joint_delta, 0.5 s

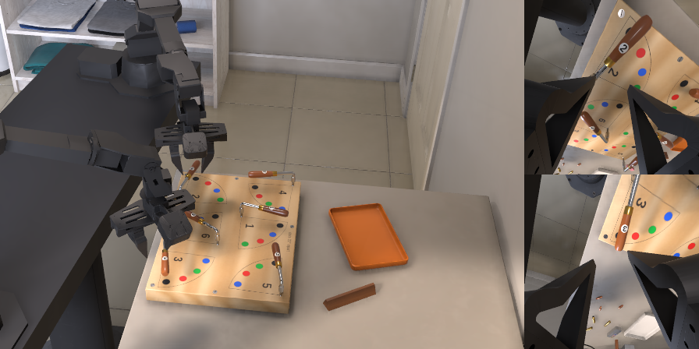R joints 33 4 109 0 67 78, 359 -275 101, 1 0 -100, 70 71 0, 40. L joints 59 39 61 0 79 -8, 339 11 73, 2 -3 -100, 92 40 1, 40. Camera 742 -1190 1034, -16 78 -61, 97 22 3

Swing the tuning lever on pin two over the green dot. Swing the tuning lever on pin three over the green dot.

R507568539508381745500 L480437695497392219500
